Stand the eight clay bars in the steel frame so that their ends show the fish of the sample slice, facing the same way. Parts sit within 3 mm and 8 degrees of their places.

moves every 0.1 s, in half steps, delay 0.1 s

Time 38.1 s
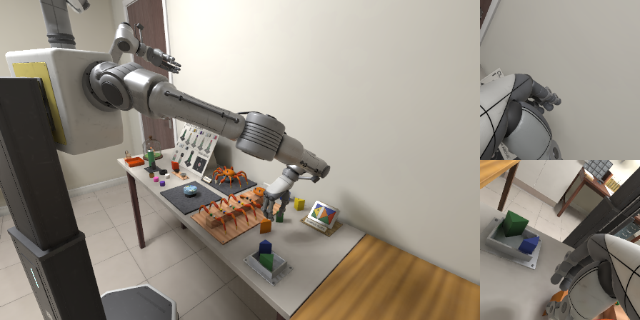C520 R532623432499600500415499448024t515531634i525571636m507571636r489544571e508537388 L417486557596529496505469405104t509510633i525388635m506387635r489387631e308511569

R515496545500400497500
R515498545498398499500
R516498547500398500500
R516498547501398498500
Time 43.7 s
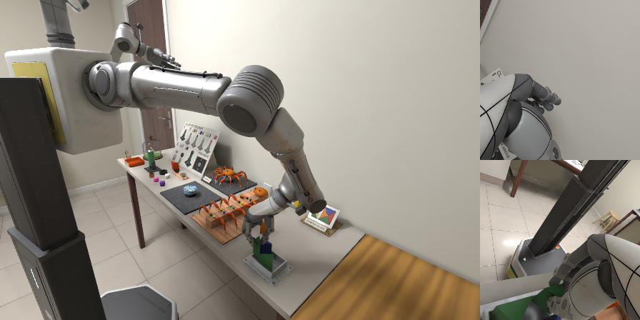C520 R512625397498600499400498505010t516537634i526564635m507563635r489546560e500514358 L417486557596529496505469405104t509510633i525388635m506387635r489387631e308511569

R496522499t499510497i498494498
R493524499t499510497
R493520499t499510497
R494512501t499510497
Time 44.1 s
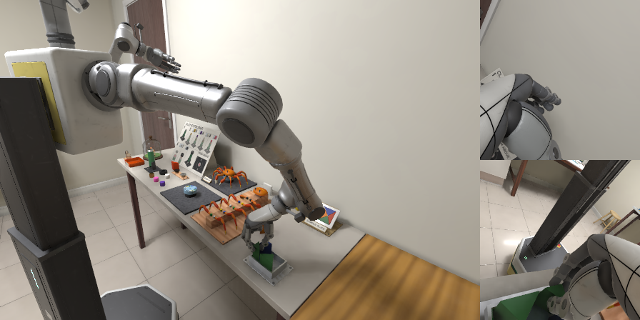C520 R511632397498600499400498505010t516537634i525564635m507563635r489546560e500520359 L417486557596529496505469405104t509510633i525388635m506387635r489387631e308511569

Rt499510497
Rt499510497
Rt498510497
Rt498506498i499496498m500498499
Rt498506498
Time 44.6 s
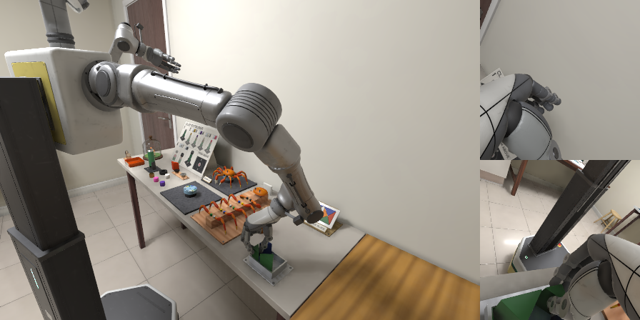C520 R511633397498600499400498505011t516537634i525564635m507563635r489546560e500521359 L417486557596529496505469405104t509510633i525388635m506387635r489387631e308511569

Rt499503499i500498499m500499499
Rt500501500i500500501m500500501
Rt500499500m500501500
Ri500501500
Rm500501500
Rt500499500i500502500m500502500
Rt500497500i500503500m500503500
hold
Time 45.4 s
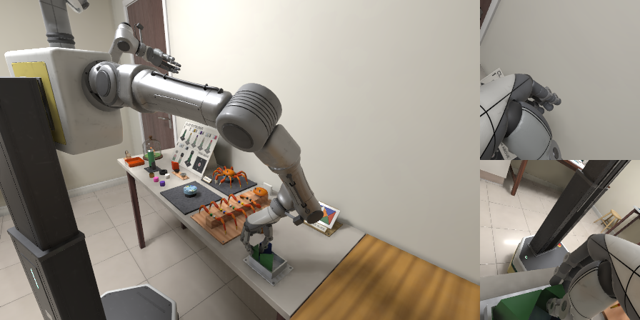C520 R511633397498600499400498505016t516534634i526567636m507566635r489546560e500521359 L417486557596529496505469405104t509510633i525388635m506387635r489387631e308511569

hold
Ri500501500m500502500r500499504
Rr500497507
Rr500497507
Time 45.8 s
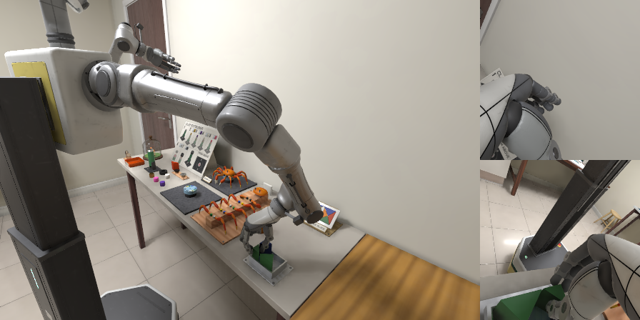C520 R511633397498600499400498505020t516532634i526569635m507568635r489545563e500521359 L417486557596529496505469405104t509510633i525388635m506387635r489387631e308511569

Rr500499506
Rr500500504
hold
R497492497
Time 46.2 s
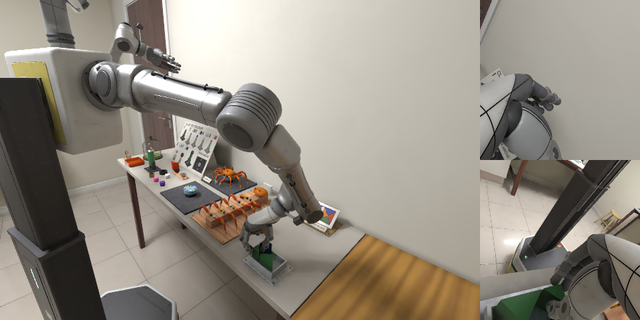C520 R511633397498600499400498505021t516532634i526569635m507569635r489543570e500521359 L417486557596529496505469405104t509510633i525388635m506387635r489387631e308511569

R497484497r500500501
R499470502500502500500t499496500i500504500m500504500
R502458507500504500500t499492500i500508500m500508500
R508460522500512503500
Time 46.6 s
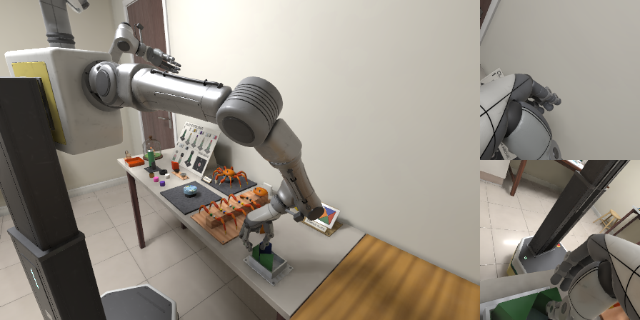C520 R511629397498600499400498506025t515530634i526571635m507571635r489543571e500518359 L417486557596529496505469405104t509510633i525388635m506387635r489387631e308511569

R518476545502526507500
R529492569502540510500
R538498587503550513500
R542498598506554512500
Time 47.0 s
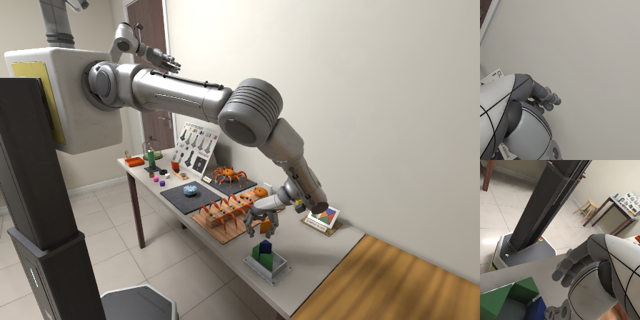C520 R517625410491600501405491531036t514524634i526577635m507577635r489543571e501522361 L417486557596529496505469405104t509510633i525388635m506387635r489387631e308511569

R542498601507556511500
R539498601507558511500
R540498600508558509500
R540498600511558509500
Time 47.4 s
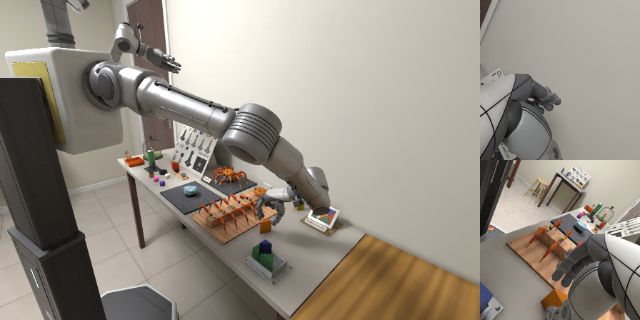C520 R525625429485598509423483561037t514524634i526577635m507577635r489543571e501530366 L417486557596529496505469405104t509510633i525388635m506387635r489387631e308511569

R540498600512558507500
R539500598512558504500
R539498598513558503500
R539498598513560503500
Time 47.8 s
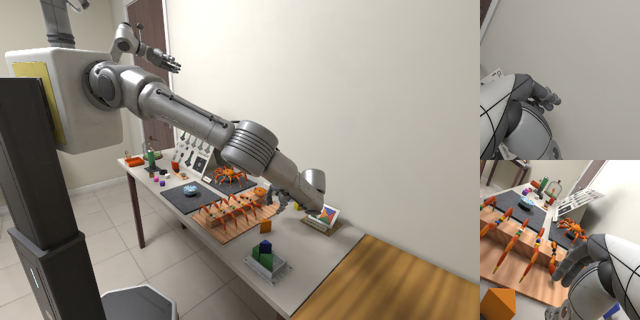C520 R533625450486597522454474585037t514524634i526577635m507577635r489543571e501539370 L417486557596529496505469405104t509510633i525388635m506387635r489387631e308511569

R538498600514560501500
R538498600516558500500
R538498600515558497500
R538498600514558496500
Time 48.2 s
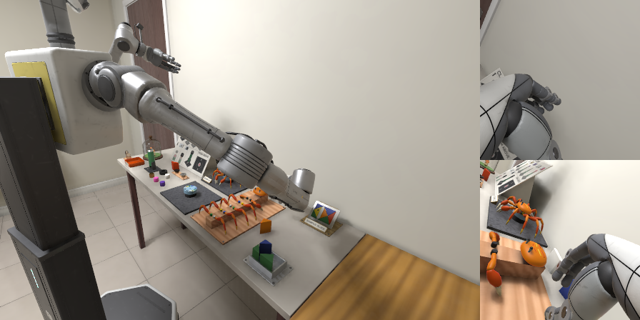C520 R544625474497593536497464593037t514524634i526577635m507577635r489543571e498551374 L417486557596529496505469405104t509510633i525388635m506387635r489387631e308511569

R535498600514560496500
R531498595514556496500
R527498584512550494500
R519496562508538493500
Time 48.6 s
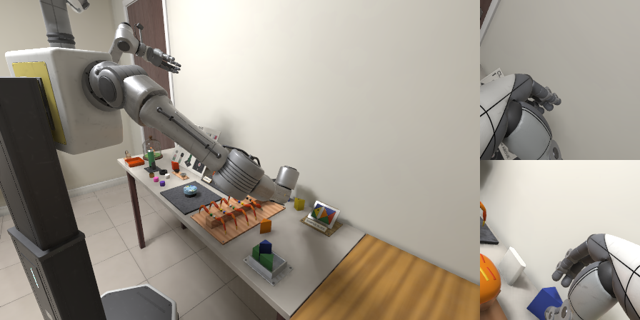C520 R551625492511590542528457586037t514524634i526577635m507577635r489543571e495560380 L417486557596529496505469405104t509510633i525388635m506387635r489387631e308511569

R511496537505524494500
R503496515
R500498503
hold
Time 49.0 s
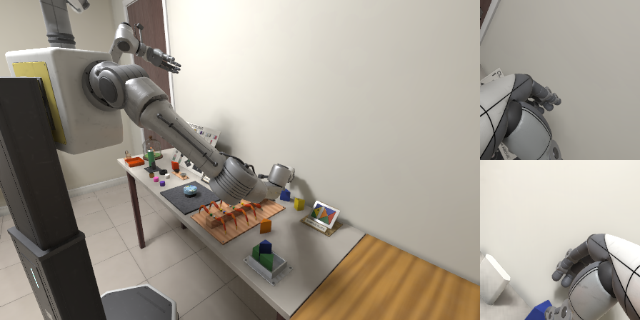C520 R554625499519588543539453579037t514524634i526577635m507577635r489543571e492567386 L417486557596529496505469405104t509510633i525388635m506387635r489387631e308511569

hold
hold
R498500499
R501506498500502497500
R501514498
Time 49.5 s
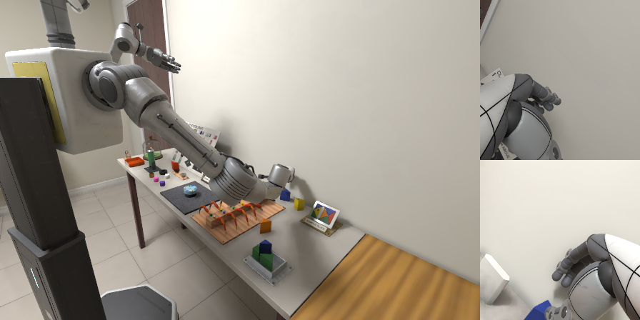C520 R554625499520588543539453579037t514524634i526577635m507577635r489543571e491568387 L417486557596529496505469405104t509510633i525388635m506387635r489387631e308511569

R501524498
R500530500
R498530499
R497530500
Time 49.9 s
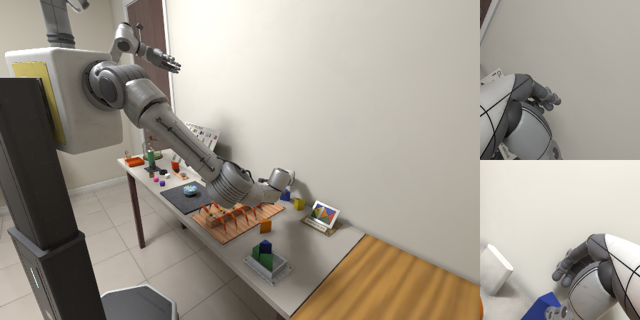C520 R555631499521588542539453579037t514524634i526577635m507577635r489543571e488573390 L417486557596529496505469405104t509510633i525388635m506387635r489387631e308511569

R498528499t500501500i500498500m500498500
R497518500t501504500i500495500m500495500
R497508500i500495500
R498502499t501504500i500495500m500495500
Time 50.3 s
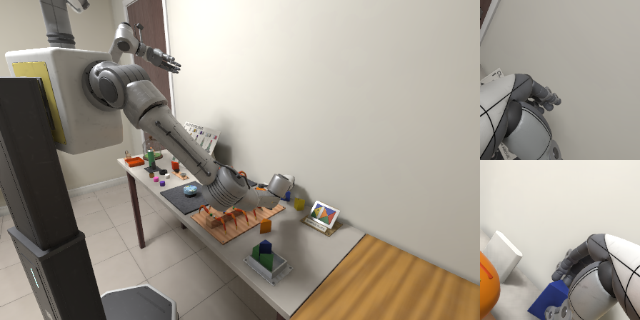C520 R555636499521588542539453579031t515526634i526574636m507574635r489543571e485576393 L417486557596529496505469405104t509510633i525388635m506387635r489387631e308511569

Rt500503501i500496500m500496500
hold
Rt500501499m500499499
R497496497t500506498i499497499m500498499r500500498
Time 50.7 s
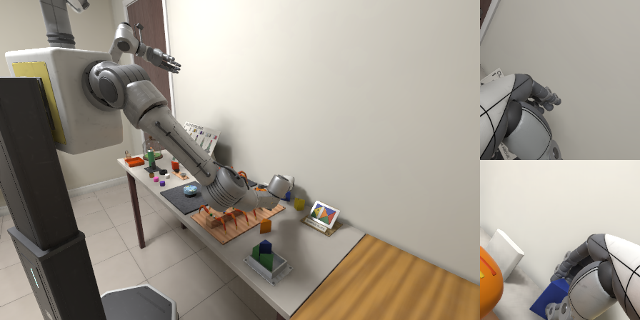C520 R555636499521588542539453579025t515529635i526570636m507570636r489543571e485577393 L416486557596529496505469405104t509510633i525388635m506387635r489387631e308511569

R497488495500498500500t501510497i499496498m500496498r500500497
R495480483500496500500t500510498r500500497
R491482460500488500500t500509498i500495499m500495499r500500497
R486488435500480500500t500507499m500495499r500500497
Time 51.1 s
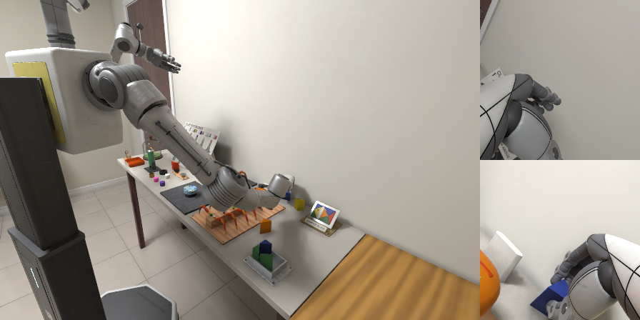C520 R555635497520588542538453580020t516532633i525568635m507569634r489543569e486575391 L417486557596529496505469405104t509510633i525388635m506387635r489387631e308511569

R483492409500472500500t500507498r500500497
R480494397499468502500t500509498i499495499m500494498r500501497
R480496391499466502500t500510497r500501497e503470446
R481498392499466502500t500509498r500501497
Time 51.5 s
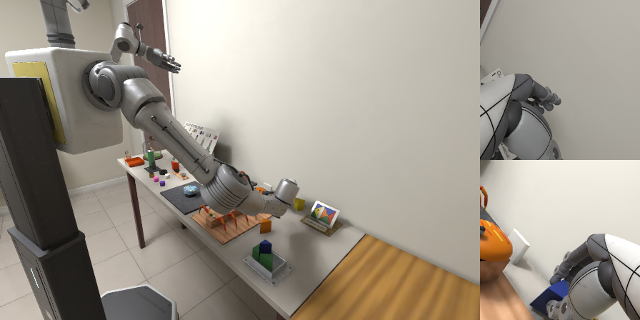C520 R551633478511589545521454586019t516532634i526567635m507568635r489544564e487567375 L417486556596529496505469405104t509510633i525388635m506387635r489387631e308511569

R483500404499470502500t500509498r500501497
R486498419499476502500t500509498
R489498447499484502500t500509498r500501499
R494498472499490502500t499509498r500502499
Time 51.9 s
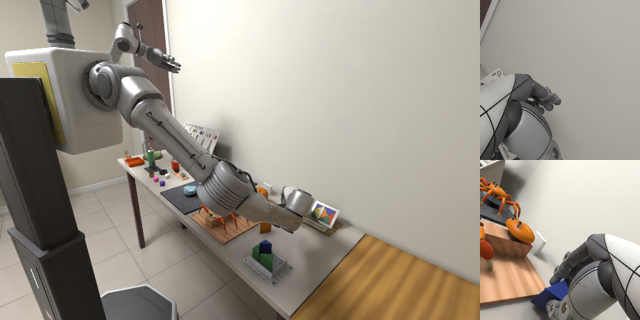C520 R548633460502589546504454589018t516532634i526567635m507568635r489545561e487563368 L417486557596529496505469405104t509510633i525388635m506387635r489387631e308511569

R496498489t499509498
R498496496500498500500t499508498m500496499
Rt499507498i499497499
Rt499506498m500497499
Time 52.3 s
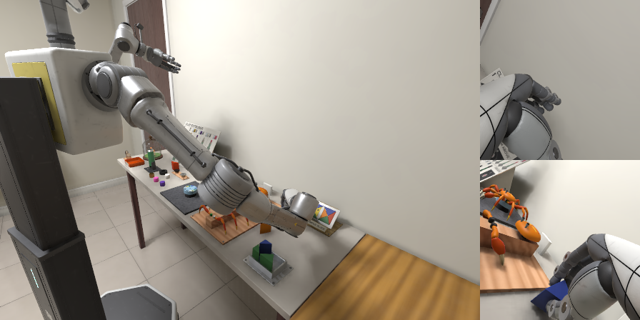C520 R547634458500589545502455589019t516532634i526567635m507568635r489547560e488562368 L417486557596529496505469405104t509510633i525388635m506387635r489387631e308511569

Rt499505499i499498500r500499501
R497492500497496500500t499505499
R497488500493488499500t499507498i500497499m500496499
R499490504483472499500t499506498m500497499
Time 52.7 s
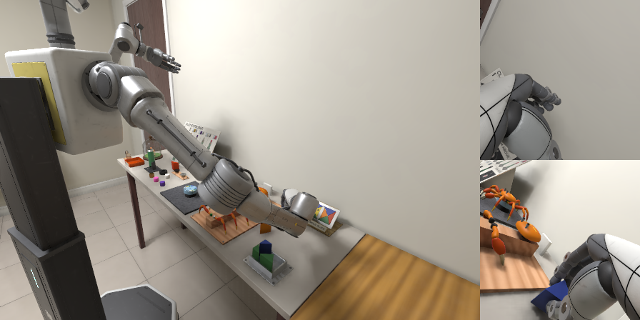C520 R547633458499590544500456590019t515532634i525567636m507568635r489546561e489560369 L417486557596529496505469405104t509510633i525388635m506387635r489387631e308511569

R499494507473454496500t499505498i500498499m500498499
R501494508462436493500t498505499r500500501
R499492507456426488500t499507499m500496499
R499490504460430483500t499509498i499496499m500495498
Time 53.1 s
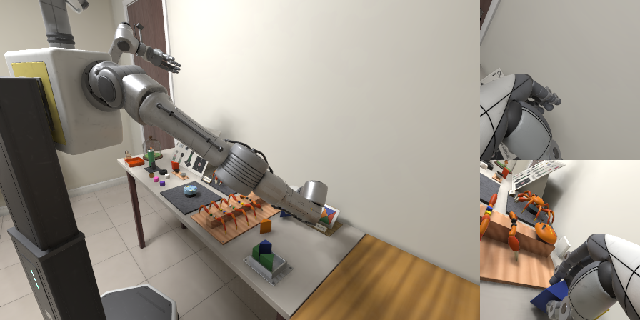C520 R547633458491597523466475591019t516532634i526567635m507568635r489546562e502551386 L417486557596529496505469405104t509510633i525388635m506387635r489387631e308511569

R496490502467442484500t499510497r500500499
R494492501479462488500t499508498
R494494501488478493500t498507498m500496499
R496498499494490498500t498506498
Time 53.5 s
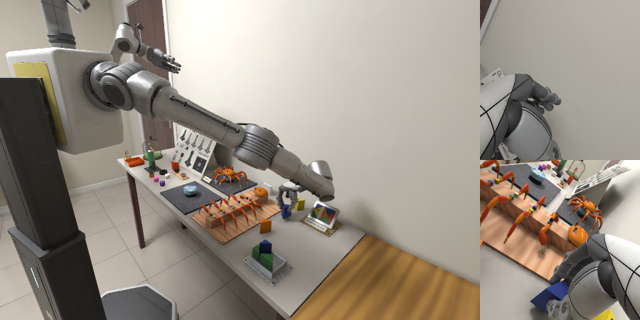C520 R547632458496600502436496577018t516533634i526567635m507568635r489546561e507546395 L417486557596529496505469405104t509510633i525388635m506387635r489387631e308511569

Rt498506499i499497500
Rt498506499
Rt498506499
R496496499t498505499i499498499m500498499r500500501
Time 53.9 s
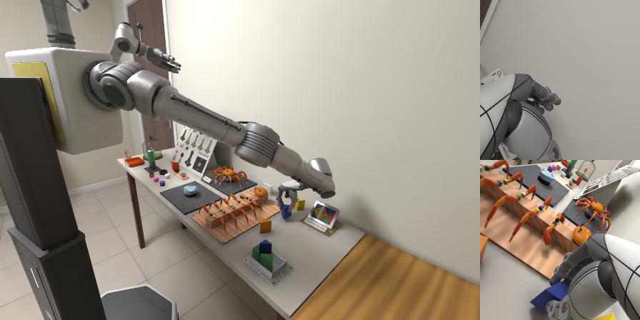C520 R547632458497600500433498574019t515532634i526566636m507568635r489546561e507546397 L417486557596529496505469405104t509510633i525388635m506387635r489387631e308511569

Rt498503499i500499499r500499502
Rt499502499r500499503
R496496499t499502500i500499500m500499500r500499504
Rt499502500i499500500r500499504
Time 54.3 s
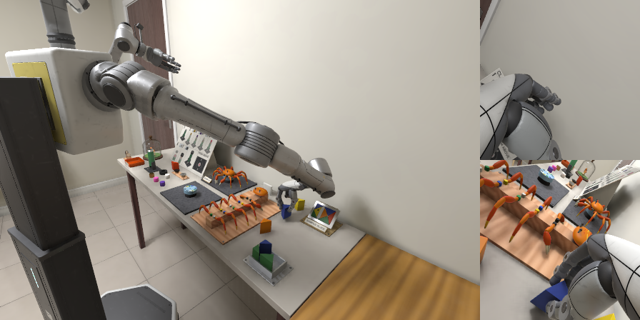C520 R547632458497600500433498574020t515531634i526567635m507568635r489545563e507545397 L416486557596529496505469405104t509510633i525388635m506387635r489387631e308511569

R496496499t499504499i499499500m500498500
Rt499503499
Rt499502499i500499500m500499499
R496500499501500498500t499501500r500500501
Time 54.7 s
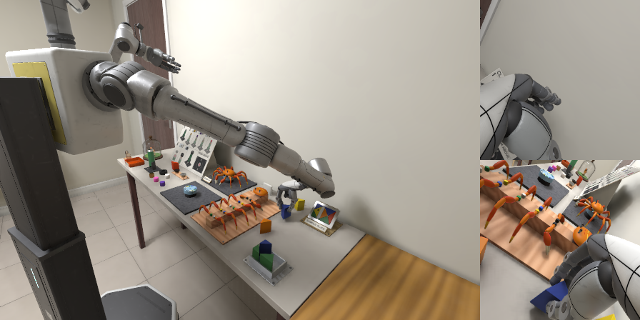C520 R547632458497600500433498574020t515531634i526567636m507568636r489544567e507545397 L417486557596529496505469405104t509510633i525388635m506387635r489387631e308511569

R496504499501500496500t499501500
R496508499501500496500r500500502
R497508497
R496506499
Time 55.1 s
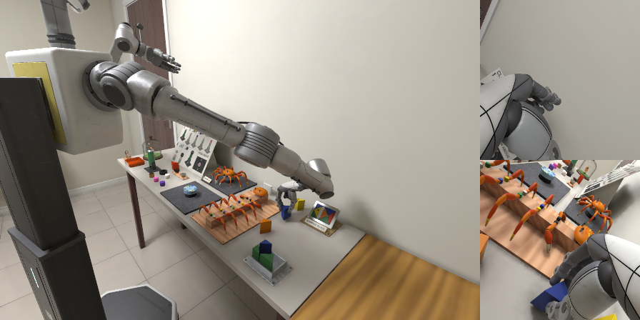C520 R547633458499600500433499574021t515530634i526567636m506568635r489544568e507546396 L417486557596529496505469405104t509510633i525388635m506387635r489387631e308511569

R497502500
R497500500r500499501
hold
hold
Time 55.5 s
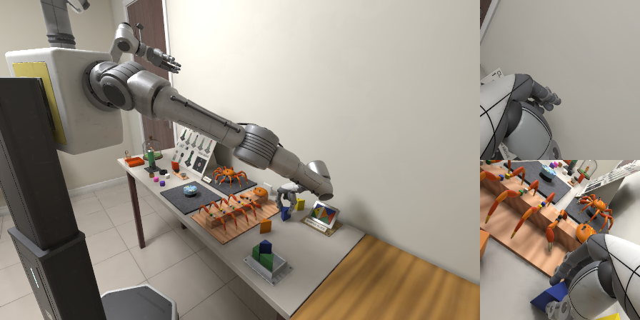C520 R547635458499600500433499574021t515530635i526567636m506568635r489544569e507547397 L417486557596529496505469405104t509510633i525388635m506387635r489387631e308511569

R497498497t500501500
hold
Rt500499500i500501500m500501500
hold
Rt500499500i500502500m500502500
Rt500499500
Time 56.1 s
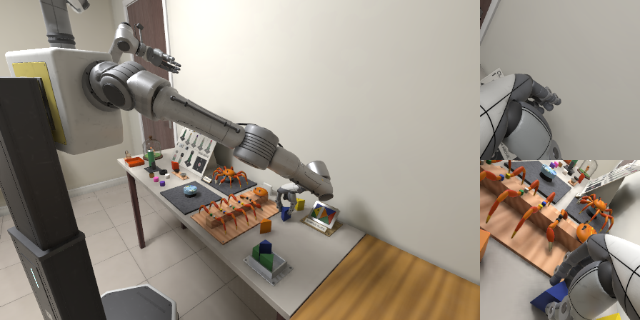C520 R547635458499600500433499574024t515529635i526569636m506570635r489543570e507547397 L417486557596529496505469405104t509510633i525388635m506387635r489387631e308511569

Rt499497500i500503500m500503500
Ri500506500m500505500
Rt500498500r500500501
hold
Rr500500501
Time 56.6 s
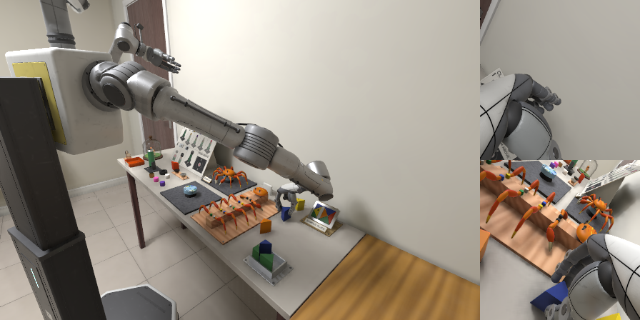C520 R547635458499600500433499574032t515526635i526575636m507575635r489543571e507547397 L417486557596529496505469405104t509510633i525388635m506387635r489387631e308511569

Rr500500501
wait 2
R498490499
R498484499t500501499
R497482497
R497486497500502497500
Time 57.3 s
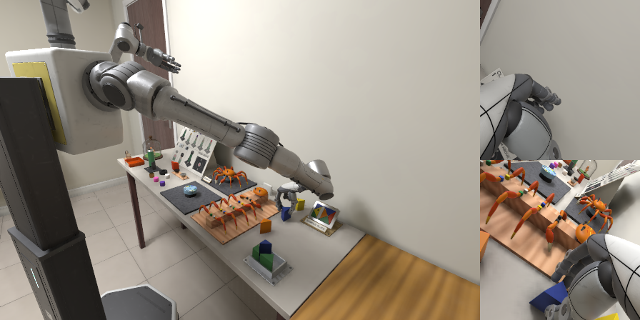C520 R547633458499600500433499574032t515527634i526575636m507575635r489543571e507545396 L417486557596529496505469405104t509510633i525388635m506387635r489387631e308511569

hold
hold
hold
Rt500502500i500495499m500497500
Rt500503500i500494499m500495500
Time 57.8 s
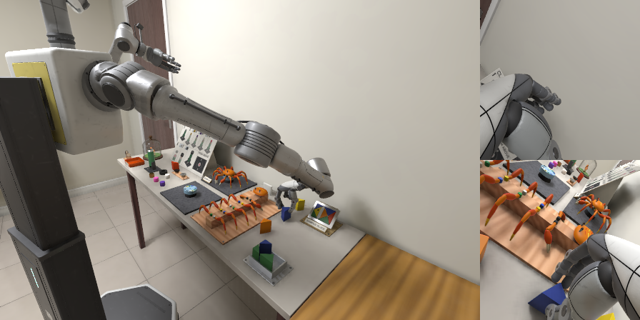C520 R547632458500600500433500574031t515527634i526575636m507575635r489543571e507544394 L417486557596529496505469405104t509510633i525388635m506387635r489387631e308511569

Ri500494500
Rt500503500i500496500m500495500
Ri500497500m500496500
Rt500503501i500499500
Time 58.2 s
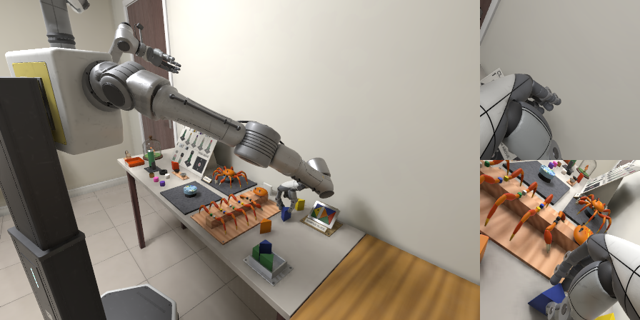C520 R547632458500600500433500574023t515530634i526568635m506569635r489543571e507544394 L417486557596529496505469405104t509510633i525388635m506387635r489387631e308511569

Rt500502500i499499500m500500499
Rt500506498i499497499m500498498r500501498
Rt501510497i499494498m500496498r500500497
Rt500509497r500500497
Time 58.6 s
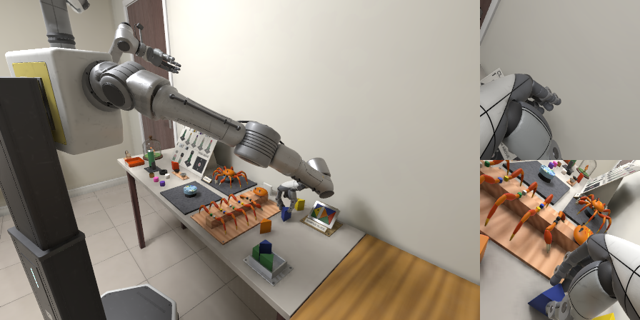C520 R547632458500600500433500574021t515531634i526568635m506568635r489543571e507544394 L417486557596529496505469405104t509510633i525388635m506387635r489387631e308511569

Rt500509498i499494499m500495499r500500497
Rt500509498r500500497
Rt500509498r500500497
Rt500510497r500501497
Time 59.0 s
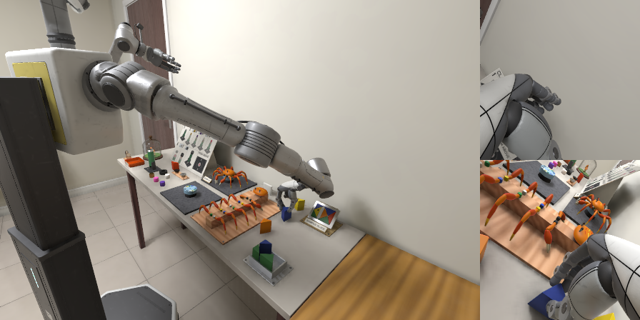C520 R547632458500600500433500574019t516532634i526566635m506567635r489544567e507544394 L417486557596529496505469405104t509510633i525388635m506387635r489387631e308511569

Rt500510497r500501497
R497494497500498500500t500510497r500501497
R495490493500496500500t500509498r500501497
R494478482500488500500t500509498m500495498
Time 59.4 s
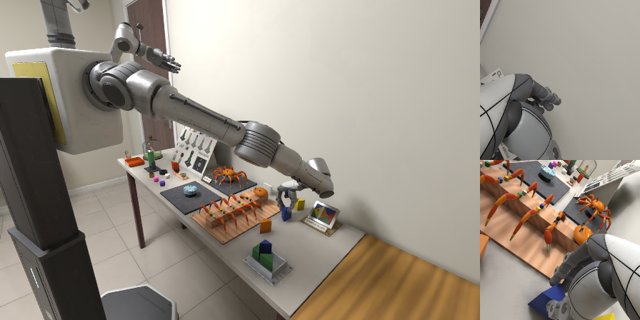C520 R547632458500600500433500574018t516532633i526566636m506567635r489545562e507544394 L417486557596529496505469405104t509510633i525388635m506387635r489387631e308511569

R488460467500478500500t500509498r500501498
R483442448502464501500t500510497r500501499
R477430430502452501500t500510497
R474434420500444503500t500510497
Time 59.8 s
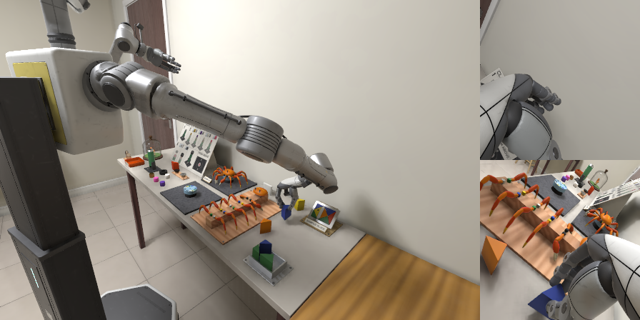C520 R545625451500600501423500563018t516532634i526566636m506567635r489546560e508539390 L417486557596529496505469405104t509510633i525388635m506387635r489387631e308511569

R474448415499440502500t500509497
R472466413499436502500t500509498
R472482411497436503500t500509498
R471492412499438504500t500509498
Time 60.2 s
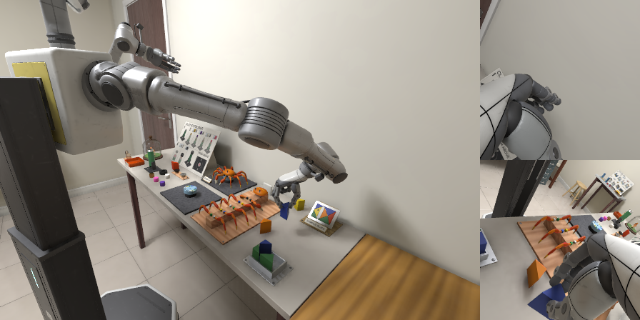C520 R540615435500600501403500526018t516532633i526566636m506567635r489546560e509527382 L417486557596529496505469405104t509510633i525388635m506387635r489387631e308511569

R471496412499438504500t500510497
R472498411499436502500t499510497
R472498411497436500500t499510497
R471498412497438500500t499509498
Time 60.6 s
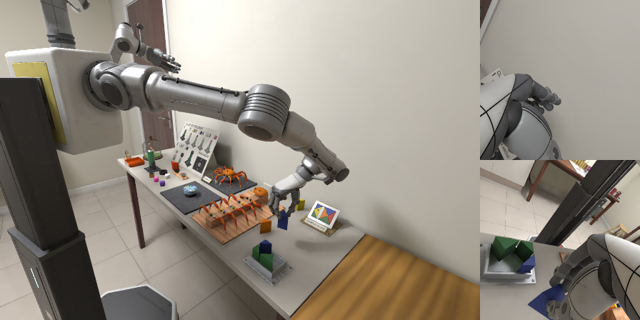C520 R535614414498600500403498476018t516532633i526566636m506567635r489546560e508518375 L417486557596529496505469405104t509510633i525388635m506387635r489387631e308511569

R471496415499440502500t499509498
R475498423497446503500t499509498
R479500437499454502500t499510497
R486506457499468502500t499510497
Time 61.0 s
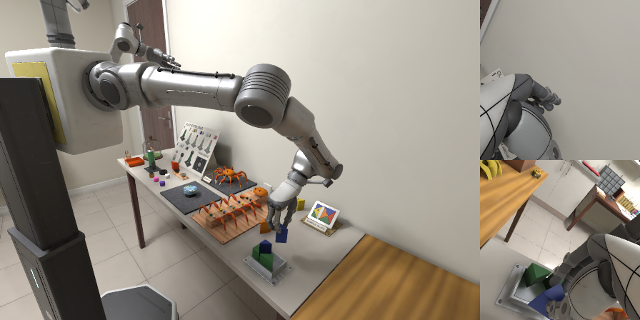C520 R530614399498600499418497443019t516532634i526566636m506567635r489546560e507511371 L416486557596529496505469405104t509510633i525388635m506387635r489387631e308511569

R490508477497482500500t499510497
R495508491t499509498
R495502496500498500500t499509498
Rt499509498
